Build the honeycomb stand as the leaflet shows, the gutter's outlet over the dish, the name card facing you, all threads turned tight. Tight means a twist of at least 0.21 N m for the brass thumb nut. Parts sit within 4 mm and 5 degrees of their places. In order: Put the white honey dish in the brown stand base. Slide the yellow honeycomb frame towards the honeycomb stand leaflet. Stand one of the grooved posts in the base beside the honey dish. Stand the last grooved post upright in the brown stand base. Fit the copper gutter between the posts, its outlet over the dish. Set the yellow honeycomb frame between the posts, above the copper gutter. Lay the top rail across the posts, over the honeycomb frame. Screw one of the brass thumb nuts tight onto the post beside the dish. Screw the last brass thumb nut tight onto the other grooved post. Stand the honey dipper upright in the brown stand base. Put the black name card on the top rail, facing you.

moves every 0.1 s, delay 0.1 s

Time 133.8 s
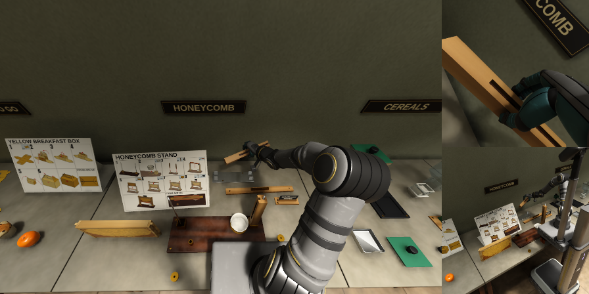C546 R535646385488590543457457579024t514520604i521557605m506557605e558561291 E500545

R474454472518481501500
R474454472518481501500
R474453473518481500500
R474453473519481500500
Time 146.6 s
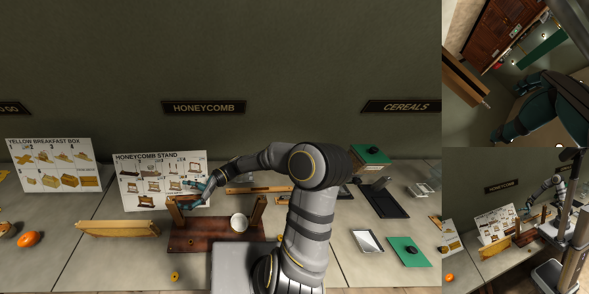C546 R471621315400500501499500400072t512497605i520581606m505581605e549563297 E500545

R502470530501516503500
R503482538502521503500
R505491544502524503500
R507497547502526503500
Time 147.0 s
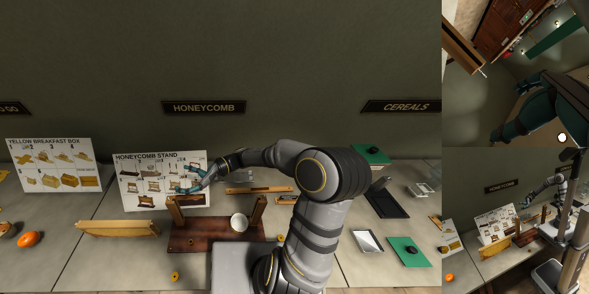C546 R471612325402498518482501402072t512497605i520581606m505582605e548558289 E500545

R510499548502526502500
R513501548502527502500
R516502548501527501500
R520503548501527500500
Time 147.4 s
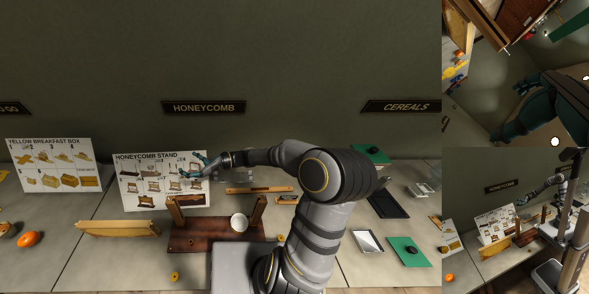C546 R474611340411495544455502411072t512497605i520581606m505582605e549558288 E500545

R523503548500527500500
R527504547500527499500
R530504546500527499500
R534506545500527498500
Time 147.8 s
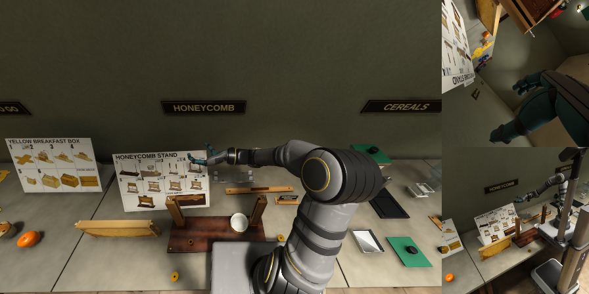C546 R482612356427495568432503427072t512497605i520581606m505582605e550558288 E500545

R537506543499527498500
R540507541498527498500
R542508539497527498500
R545509537497527497500
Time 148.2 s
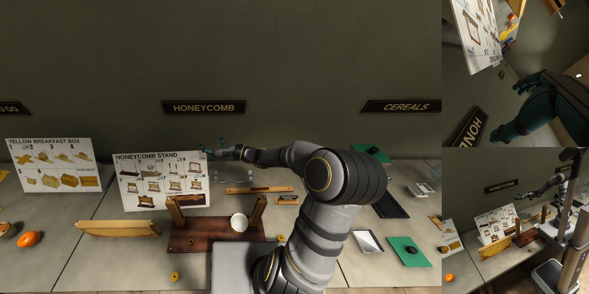C546 R494614370449497586414504450072t512497605i520581606m505582605e551558287 E500545

R548510535496526497500
R551511532496526497500
R553512529495526497500
R555513526494527497500
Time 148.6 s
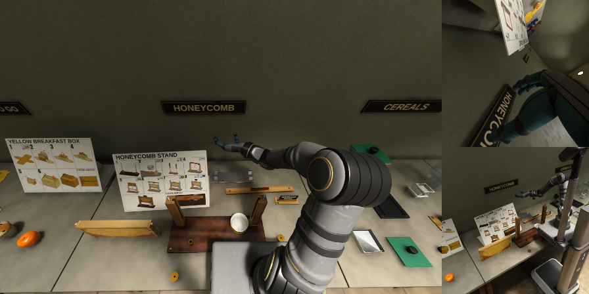C546 R510618381476502597403505475072t512497605i520581606m505582605e553558287 E500545

R557513522493526497500
R558514518493526498500
R559515515492526498500
R560516511492526498500
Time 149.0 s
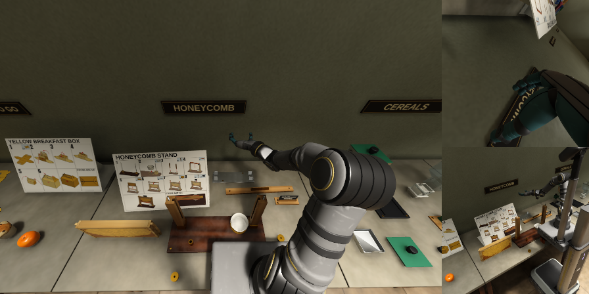C546 R528622389504509600400507503072t512497605i520581606m505582605e553558286 E500545

R561517507491525498500e506500497
R561518503490525498500
R561519499489525499500
R560520496489525500500
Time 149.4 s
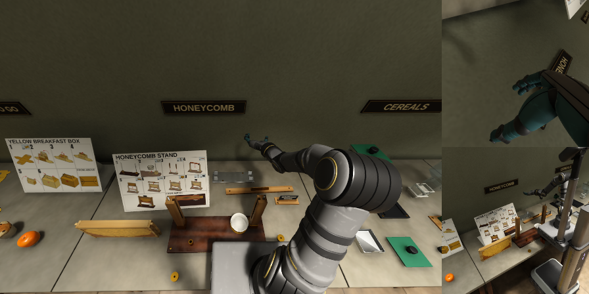C546 R548628391531518593405511529072t512497605i520581606m505582605e555558285 E500545

R559521492489524501500
R559521488488524501500
R549518487489520501500
R531511491
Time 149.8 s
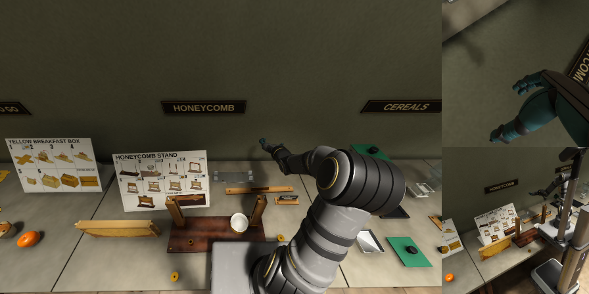C546 R568635388553529579415515551072t512497605i520581606m505582605e556558285 E500545

hold
R505502498
hold
hold
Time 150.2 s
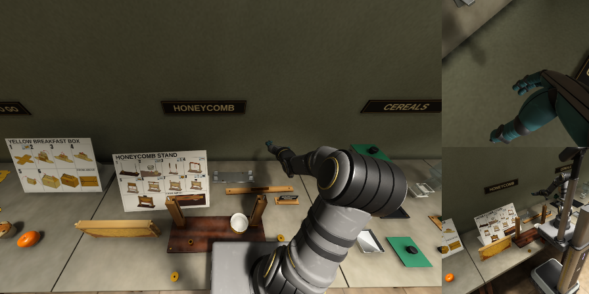C546 R573637385559533574420517557072t512497605i520581606m505582605e556558284 E500545

hold
R516506494496507501500
R532513486492514503500
R544519478489520504500
R547522473487522505500
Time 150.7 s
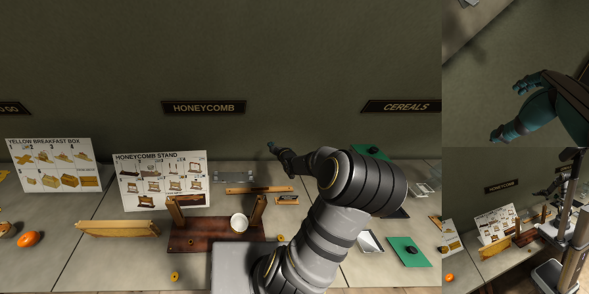C546 R577639384563536569423519561072t512497605i520581606m505582605e556558284 E500545

R546523469486522506500
R543523466486522507500
R539523464486521509500
R536523462487521510500
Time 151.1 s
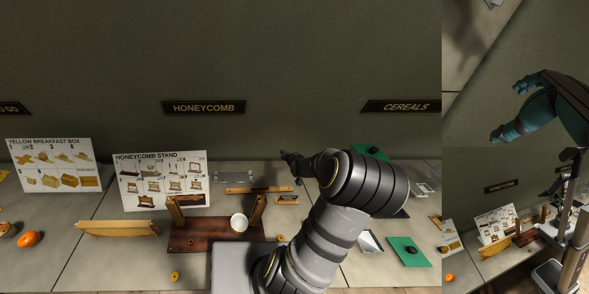C546 R592646374574548547437524574072t512497605i520581606m505582605e556557284 E500545

R532522461487521511500
R528521460488520512500
R523520460488520513500
R520520459489519515500
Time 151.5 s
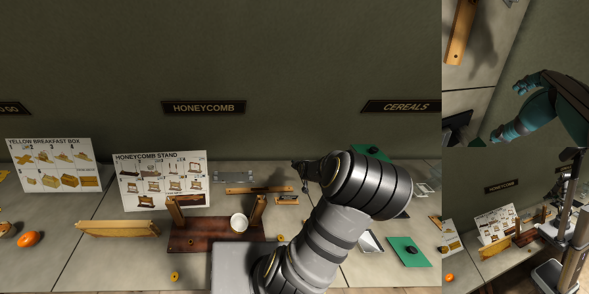C546 R602654361575562522452529583072t512497605i520581606m505582605e557557283 E500545

R515519460490519516500
R512518461491518517500
R507516463492518518500
R504514464493518519500
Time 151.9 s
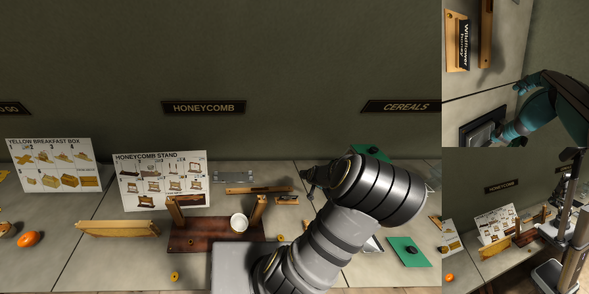C546 R607661348566575500465531588072t512497605i520581606m505582605e560557281 E500545

R501512467495517520500
R498510470497517520500
R496508474499516521500
R494506477500516521500e514502483
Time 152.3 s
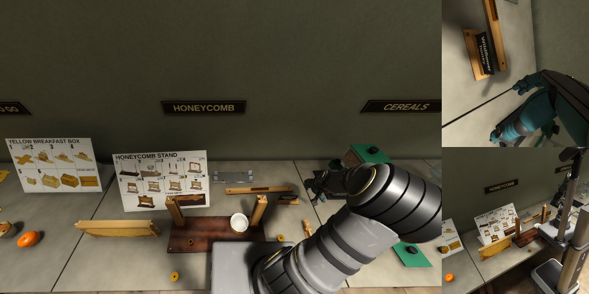C546 R608665336548586484475530592072t512497605i520581606m505582605e566558276 E500545

R493503481503515521500e513502482
R493500485505515521500e512503481
R493498489507514521500e513503478
R494496492508514520500e513504477
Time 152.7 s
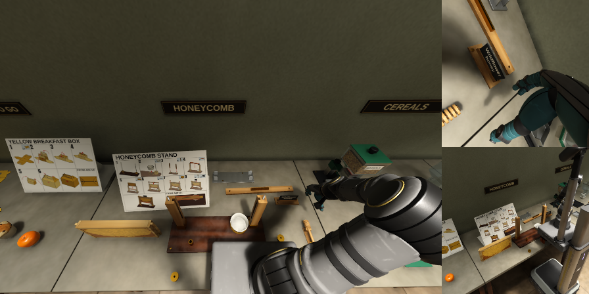C546 R605667329524595480485524596072t512497605i520581606m505582605e570558270 E500545

R495494495508512517500
R496494497508511515500
R496494499507508511500
R498496500505506508500
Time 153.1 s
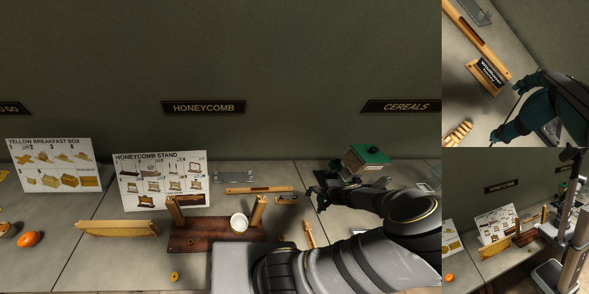C546 R602666327502599486495514599072t512497605i520581606m505582605e573559264 E500545

hold
hold
R500499501501501501500
hold
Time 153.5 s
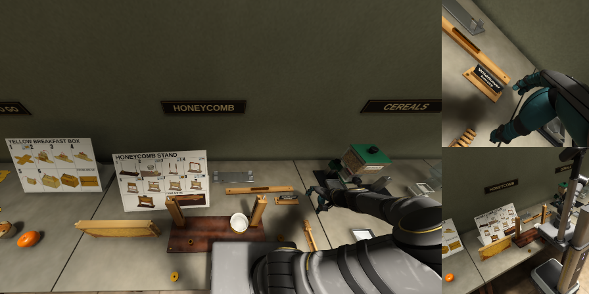C546 R601665327495599491499509600072t512497605i520581606m505582605e575560261 E500545

hold
hold
hold
B496504500
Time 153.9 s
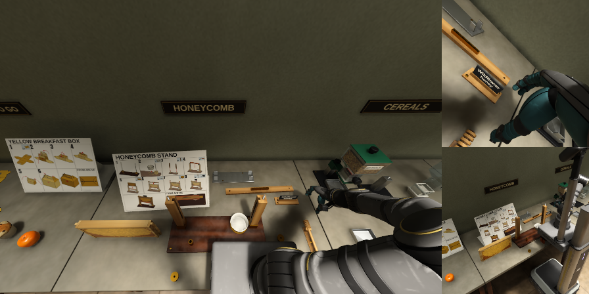C546 R601665327494599492500508600072t512497605i520581606m505582605e575560261 E500545

B490512500
B482522501
B475530501
B469537501
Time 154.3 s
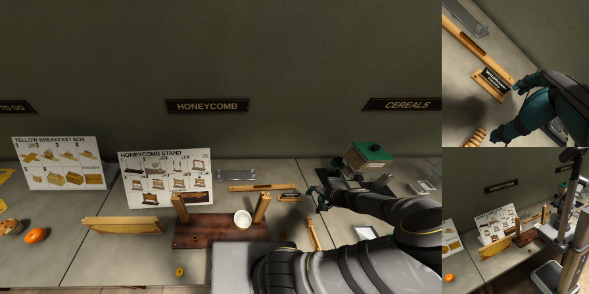C546 R601665327494599491500509600072t512497605i520581606m505582605e576560261 E500545

B464543501
B460547501
B457551501
B456553501
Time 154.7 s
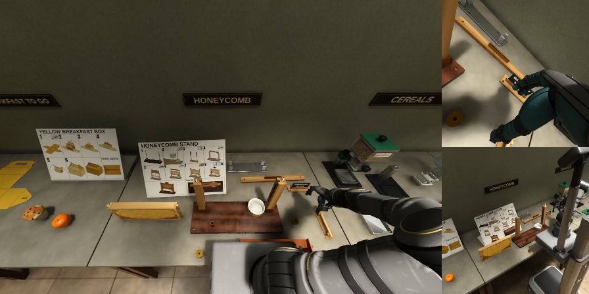C546 R601665327494599491500509600072t512497605i520581606m505582605e577560263 E500545

B456553501
B457551501
B460548502
B463544502
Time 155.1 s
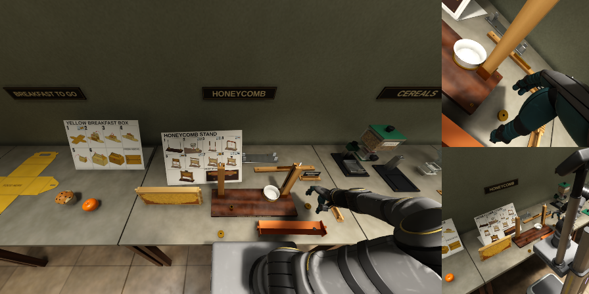C546 R601664327494599492500508600072t512497605i520581606m505582605e578560263 E500545

B468538501
B474531500
B481523500
B488514500
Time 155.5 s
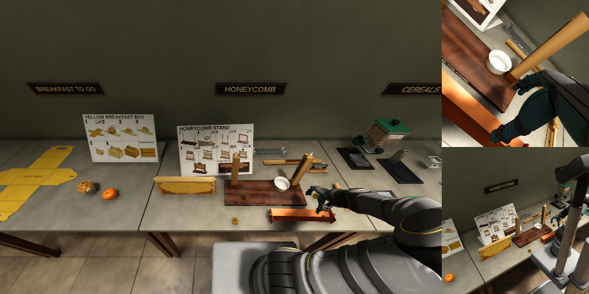C546 R602664327494600492500508600072t512497605i520581606m505582605e577560262 E500545

hold
hold
hold
hold
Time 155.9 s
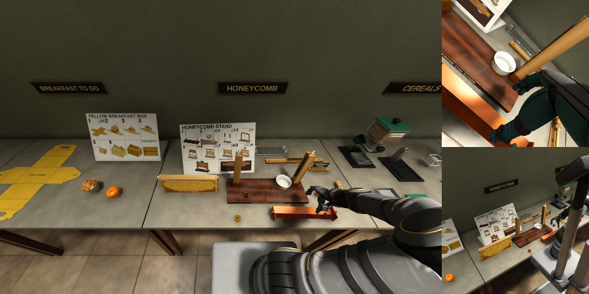C546 R601665327494599492500508600072t512497605i520581606m505582605e575560261 E500545

hold
hold
R500501501
R500505500
R500512499
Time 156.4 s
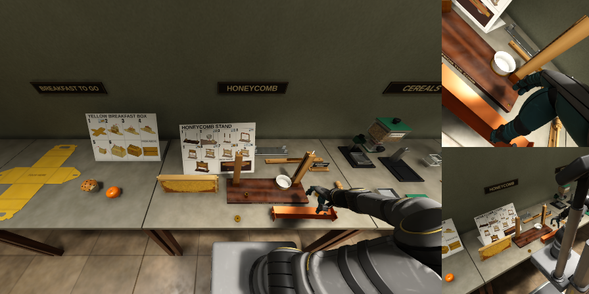C546 R601665327494599492500508600072t512497605i520581606m505582605e575560261 E500545

R500523498
R500534498
R500541497
R499545497
